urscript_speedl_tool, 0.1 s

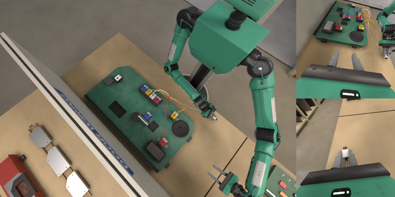R 517 1112 232, 67 59 -45, -56 0 -83, 21. L 379 935 -124, -59 56 58, 69 -1 72, 42. Base. Camera 1145, 0 94 33, 100 0 0

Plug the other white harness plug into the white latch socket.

speedl(in_tool([0.100, -0.029, -0.198, -0.06, 0.01, 0.39]), a=5) # right
rq_move(255) # right
speedl(in_tool([0.000, 0.000, 0.000, 0.00, 0.00, 0.00]), a=5) # left
rq_move(158) # left
set_base([0.000, 0.000, 0.00])
